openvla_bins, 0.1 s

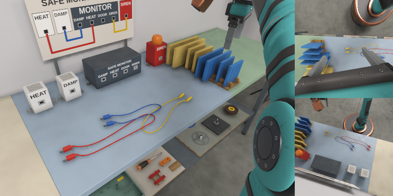R 295 -202 698, -3 78 62, -57 50 -66, 110. Camera 579, 4 -78 -62

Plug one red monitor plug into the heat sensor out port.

124 129 126 131 128 131 255
